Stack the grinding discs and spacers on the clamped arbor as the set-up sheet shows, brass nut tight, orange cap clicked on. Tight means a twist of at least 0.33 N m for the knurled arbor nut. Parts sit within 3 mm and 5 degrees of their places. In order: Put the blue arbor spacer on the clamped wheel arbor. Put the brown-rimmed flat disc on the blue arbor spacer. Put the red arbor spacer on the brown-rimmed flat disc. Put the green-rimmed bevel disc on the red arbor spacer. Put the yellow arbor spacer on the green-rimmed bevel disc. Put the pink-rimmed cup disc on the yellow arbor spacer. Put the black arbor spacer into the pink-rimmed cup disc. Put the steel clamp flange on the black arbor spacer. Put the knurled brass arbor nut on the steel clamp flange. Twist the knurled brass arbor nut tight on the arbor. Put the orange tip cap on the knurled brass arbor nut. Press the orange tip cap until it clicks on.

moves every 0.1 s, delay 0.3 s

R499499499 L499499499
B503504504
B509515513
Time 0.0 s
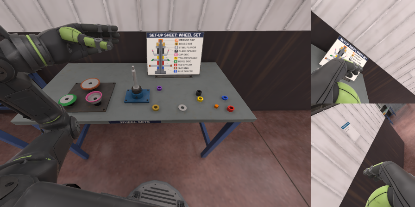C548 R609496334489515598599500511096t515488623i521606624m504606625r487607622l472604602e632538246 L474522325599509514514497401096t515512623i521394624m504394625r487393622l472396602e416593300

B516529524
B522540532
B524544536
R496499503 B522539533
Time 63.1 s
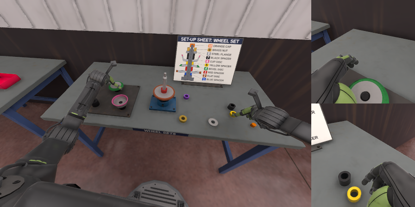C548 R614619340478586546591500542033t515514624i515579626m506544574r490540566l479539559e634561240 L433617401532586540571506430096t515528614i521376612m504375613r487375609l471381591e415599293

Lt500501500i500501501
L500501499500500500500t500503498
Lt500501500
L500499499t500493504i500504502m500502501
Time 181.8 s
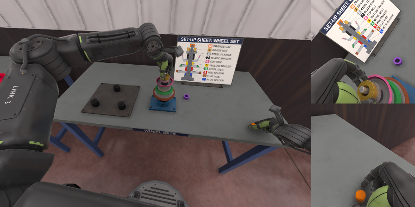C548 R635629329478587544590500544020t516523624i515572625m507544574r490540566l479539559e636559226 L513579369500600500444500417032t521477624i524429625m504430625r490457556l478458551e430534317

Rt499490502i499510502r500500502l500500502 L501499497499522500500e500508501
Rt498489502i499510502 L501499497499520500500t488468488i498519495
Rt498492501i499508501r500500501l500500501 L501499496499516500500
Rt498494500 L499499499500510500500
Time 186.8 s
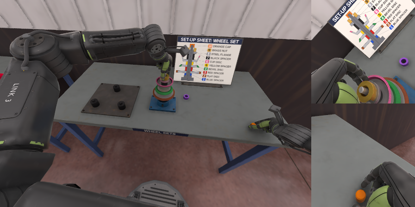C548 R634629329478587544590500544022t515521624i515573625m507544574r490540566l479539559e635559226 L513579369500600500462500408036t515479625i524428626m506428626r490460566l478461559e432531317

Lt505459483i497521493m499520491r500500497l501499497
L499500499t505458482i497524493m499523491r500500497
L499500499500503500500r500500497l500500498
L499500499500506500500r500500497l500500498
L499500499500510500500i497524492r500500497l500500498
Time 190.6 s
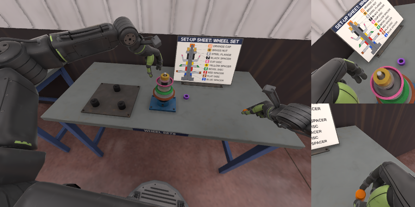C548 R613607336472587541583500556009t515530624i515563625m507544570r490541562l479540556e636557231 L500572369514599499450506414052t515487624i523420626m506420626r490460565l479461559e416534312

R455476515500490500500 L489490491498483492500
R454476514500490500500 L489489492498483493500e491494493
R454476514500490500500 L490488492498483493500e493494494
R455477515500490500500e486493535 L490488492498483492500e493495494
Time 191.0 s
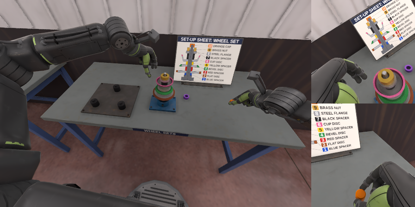C548 R591595343466587536573500568008t516530624i515564625m507544570r490541562l479540556e633558246 L496568364527596502477508403052t515487624i523420626m506420626r490460566l479461559e408533307

R455477515500491500500 L489490492498483492500e493496494
R455477515501491500500 L487490492498483492500
R454478514501491500500 L486492491498484492500
R454478514500491501500 L485495490498484493500
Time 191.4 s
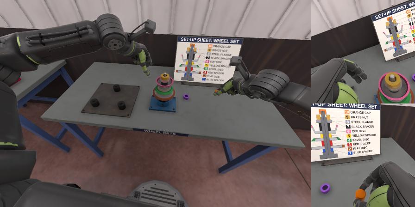C548 R573587349462587531564500577008t516530624i515564625m507544570r490541562l479540556e629556257 L493564362536593507501507400052t515487624i523420626m506420626r490460566l479461559e405531305

R454478515500492500500 L484499491499485494500
R454479515500492500500 L486503492499488494500
R454480515501492500500 L490505494499492496500
R455480514501493500500 L494504496499495498500
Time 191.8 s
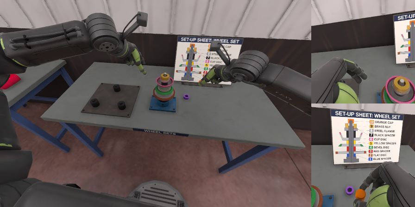C548 R553577355458587526553500585008t516530624i515564625m507544570r490541562l479540556e620553272 L487561358544589514526503403052t515487624i523420626m506420626r490460566l479461559e401530301

R460484512500495500500 L498502497
R467488510500496501500 L500500498500499500500
R477493507501497501500
R486495504
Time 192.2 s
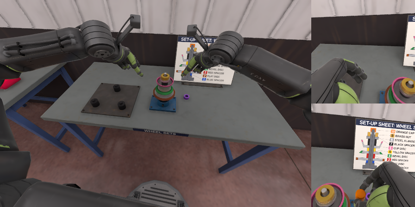C548 R533569362456587521543500590008t516530624i515564625m507544570r490541562l479540556e607548285 L483563357547587518537500407052t515487624i523420626m506420626r490460566l479461559e398532299

hold
R499499499500500500500
hold
hold
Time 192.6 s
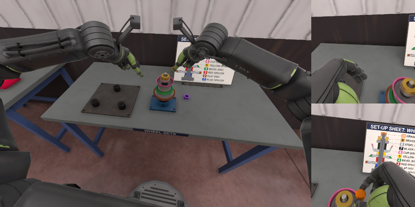C548 R524567365454587520540500592008t516530624i515564625m507544570r490541562l479540556e598546291 L483563356546587519537500407052t515487624i523420626m506420626r490460566l479461559e398532299

hold
hold
R502499498
R503499498 L502499498
R503499498
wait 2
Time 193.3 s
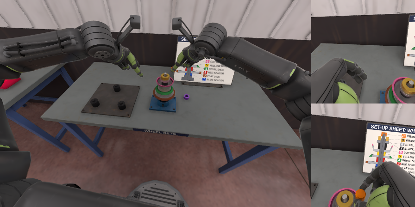C548 R524567365454587520540500592008t516530624i515564625m507544570r490541562l479540556e598546291 L483563356546587519537500407052t515487624i523420626m506420626r490460566l479461559e398532299

hold
R495499500
R489499502
R485500504
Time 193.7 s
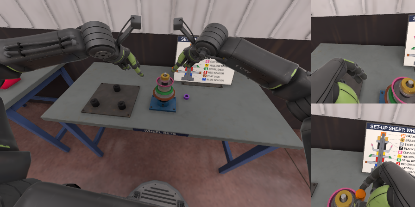C548 R525567365454587520540500592008t516530624i515564625m507544570r490541562l479540556e598546291 L483563356546587519537500407052t515487624i523420626m506420626r490460566l479461559e399532299

R484501505
R485504505
R488506503
R493508501 L501498499
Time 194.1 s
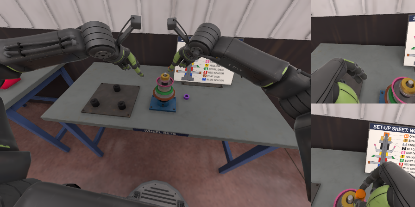C548 R520567366454587520540500592008t516530624i515564625m507544570r490541562l479540556e595546293 L483563356546587519537500407052t515487624i523420626m506420626r490460566l479461559e399532299

R498509500
R501509499
R501507498
R500506498
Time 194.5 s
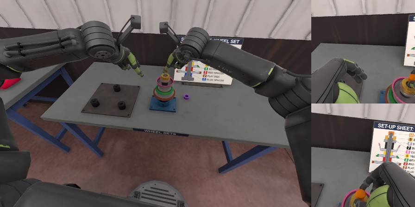C548 R515570368454587520540500592008t516530624i515564625m507544570r490541562l479540556e590547295 L483563356546587519537500407052t515487624i523420626m506420626r490460566l479461559e399532299

R501506499
R501504499
Rt499502500i500497500
hold
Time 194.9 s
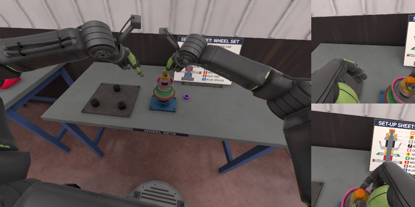C548 R515574368454587520540500592008t516531624i515564625m507544570r490541562l479540556e590549295 L483563356546587519537500407052t515487624i523420626m506420626r490460566l479461559e399532299

hold
Rt500502500 L496499496
Rt500501500i500499500 L489499494
Rt500499500i500501500 L480499490
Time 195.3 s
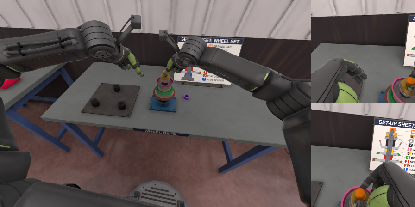C548 R515575368454587520540500592008t515531624i515564626m507544569r490541562l479540556e591549295 L483563356546587519537500407052t515487624i523420626m506420626r490460566l479461559e399532299

Rt500496500i500503500 L472499487
Rt500495500i500505500 L470498487
R501498499t501501500i500499500 L474498489e481505478
R501495499499500499500t500495500i500504500m500500502r500500502l500500501 L483499492e486502483
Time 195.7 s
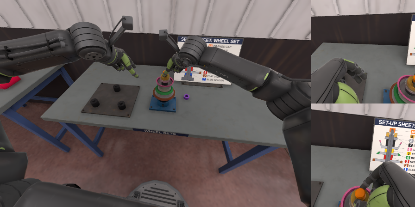C548 R515575368454587520540500592010t515530624i515565626m507544569r490541562l479540556e591549295 L475563353546587519537500407052t515487624i523420626m506420626r490460566l479461559e391534293

R501491499499500497500l500500502 L491499494
R500488499497500492500 L496499497
R499487499495500488500i500502500m499500502r500500502l500500502
R497487497494500486500
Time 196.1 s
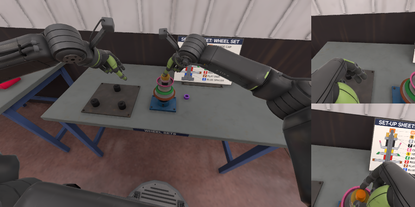C548 R515573368456588519540500592015t515526624i515568626m507544570r490541563l479540557e591549295 L467563350546587519537500407052t515487624i523420626m506420626r490460566l479461559e386536287

R496490494493500484500m500500502r500500502l500499501
R495493492493500484500m500500502
R495496491494500484500
R495498491494500486500
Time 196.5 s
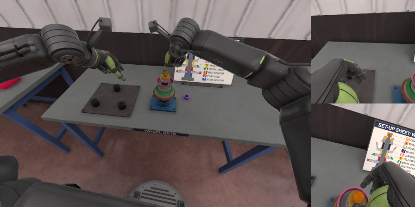C548 R515569367472595512540500592020t515523624i515571626m506544573r490541565l479540559e583541297 L466563350546587519537500407052t515487624i523420626m506420626r490460566l479461559e385536285

R496501492495500489500
R498503494497500492500
R500503497498500495500
hold
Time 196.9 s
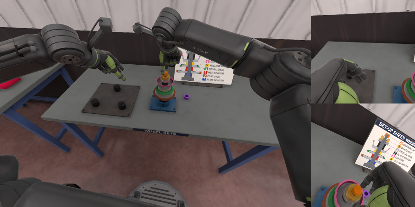C548 R513568364494600502540500592020t515523624i515571626m506544574r490540566l479539559e572534299 L466563350546587519537500407052t515487624i523420626m506420626r490460566l479461559e385536285

hold
R501499498
hold
hold
R501502499
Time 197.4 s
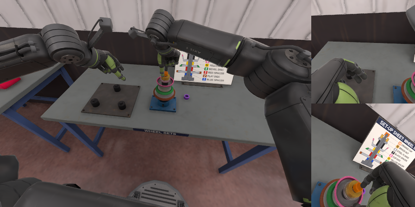C548 R513570363500600500540500592020t515523624i515571626m506544574r490540566l479539559e568533300 L466563350546587519537500407052t515487624i523420626m506420626r490460566l479461559e385536285

R500505499
R501506498
R501507498
R502510498
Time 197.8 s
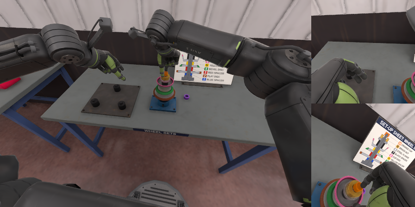C548 R513570363500600500540500592020t515523624i515571626m506544574r490540566l479539559e568533300 L466563350546587519537500407052t515487624i523420626m506420626r490460566l479461559e385536285

R502513498
R503515498
R503517497
Ri499500500
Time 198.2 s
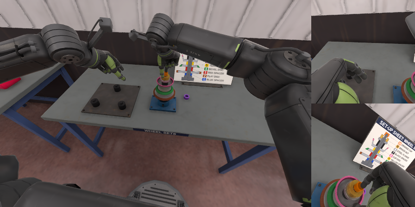C548 R513571363500600502540499592020t515523624i515571625m506544574r490540566l479539559e569534300 L466563350546587519537500407052t515487624i523420626m506420626r490460566l479461559e385536286

hold
hold
hold
R502510498i499500501
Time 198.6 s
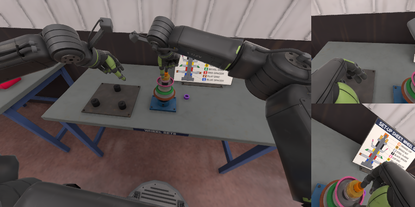C548 R513572364500600504540497592020t515523624i516571625m506544574r490540566l479539559e570534301 L466563350546587519537500407052t515487624i523420626m506420626r490460566l479461559e385536286

R501504498
R500496499
R501489501i499499501
R504488507
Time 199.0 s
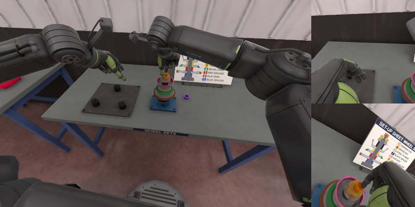C548 R513571364500600503539497592020t515523624i515571625m506544574r490540566l479539559e570534300 L466563350546587519537500407052t515487624i523420626m506420626r490460566l479461559e385536286

R505494512i500499500
R505506512
R504515509
R503515504
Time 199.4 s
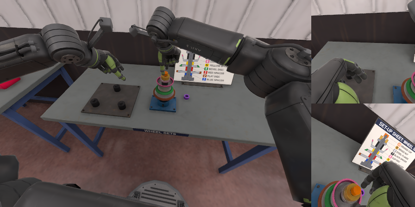C548 R514568365500600500540500592020t515523624i514572626m506544574r490540566l479539559e567532300 L466563350546587519537500407052t515487624i523420626m506420626r490460566l479461559e385536285

R502510500
R501505498
R501501498
hold
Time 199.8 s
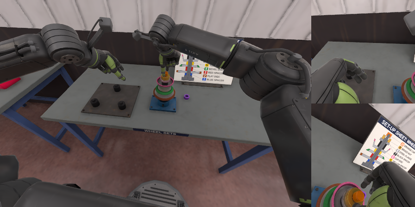C548 R515574369500600499540500592020t515523624i515571626m506544574r490541566l479539559e566534300 L466563349546587519537500407052t515487624i523420626m506420626r490460566l479461559e385536285

Rt500506500i500493500
Rt500511500
Rt500505500i501493500
Rt500505500i501494500
Rt501502499i501495499m500500499
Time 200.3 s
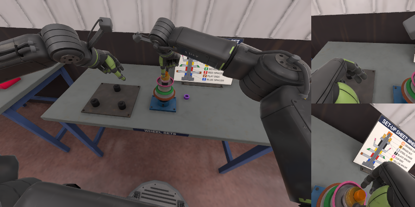C548 R515575369500600500540500592018t515524624i515570626m506544574r490541566l479539559e567535300 L466563349546587519537500407052t515487624i523420626m506420626r490460566l479461559e385536285

Rm500500497r500500498l500500498
Rt500505499i500494499r500500497
Ri500495499m500500497l500500498
Rt500506499m500500498r499500498l500501498
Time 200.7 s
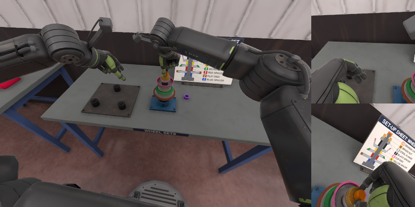C548 R515575369500600500540500592009t515529624i516562626m506544573r490541565l479539559e567535300 L466563350546587519537500407052t515487624i523420626m506420626r490460566l479461559e385536285

R501498499t500505499m500500498
R501497499
hold
R501497499
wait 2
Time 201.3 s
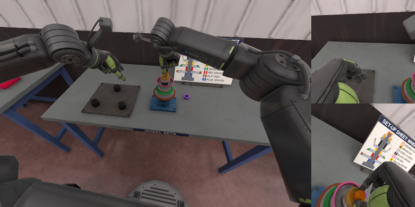C548 R515575369500600500540500592008t515529625i515562626m506544570r490540562l478540556e567535300 L466563349546587519537500407052t515487624i523420626m506420626r490460566l479461559e385536285

Rt500503499i500498499
Rt500501500i500499500
Rt500498500i500502500
Rt500496500i499504500
R501498498t500494499i499508499m500500501r500500501l500500501
Rt501496500i500506500m500500502r500500502l500500502
Rt500499500i500503500m500499503l501499503
Rt500501500m500500503r500500502
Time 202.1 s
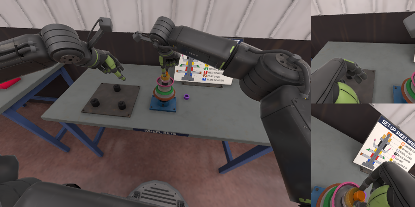C548 R515574369500600500540500592012t515527625i515564626m506544570r490540562l478540556e567535300 L466563349546587519537500407052t515487624i523420626m506420626r490460566l479461559e385536285

R501496499t500490500i500511500r500500502
R501491499t500485500i500515500m500500502
R506484496t500487500l500500501
R515478492
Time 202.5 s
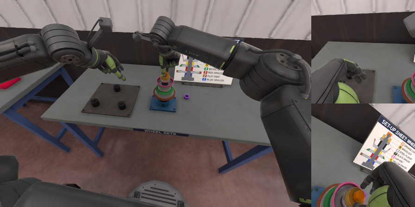C548 R515574369500600500540500592018t515524625i515569626m506543572r490540564l479539559e567535300 L466563349546587519537500407052t515487624i523420626m506420626r490460566l479461559e385536285

R527477488
R536481483
R539486482
R536490484
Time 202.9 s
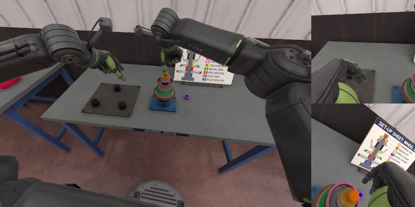C548 R518568368500600500540500592039t515510625i515584626m506543574r490540566l478539560e570532299 L466563349546587519537500407052t515487624i523420626m506420626r490460566l479461559e385536285

R527494487
R517496491
R509498495
hold
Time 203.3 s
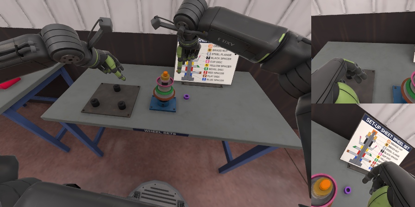C548 R534562361500600500540500592039t515509625i515584626m506543574r490540566l478539560e587529294 L466563350546587519537500407052t515487624i523420626m506420626r490460566l479461559e385536285

hold
hold
hold
hold
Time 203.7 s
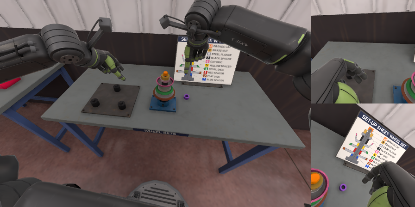C548 R537561359500600500540500592039t515509625i515584626m506543574r490540566l478539560e589529293 L466563350546587519537500407052t515487624i523420626m506420626r490460566l479461559e385536285

hold
hold
hold
hold
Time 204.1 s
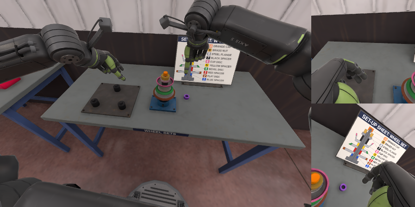C548 R537561359500600500540500592039t515509625i515584626m506543574r490540566l478539560e589529293 L466563350546587519537500407052t515487624i523420626m506420626r490460566l479461559e385536285

hold
hold
hold
hold
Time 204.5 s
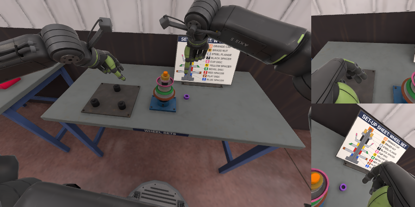C548 R537561359500600500540500592039t515509625i515584626m506543574r490540566l478539560e589529293 L466563350546587519537500407052t515487624i523420626m506420626r490460566l479461559e385536285

done
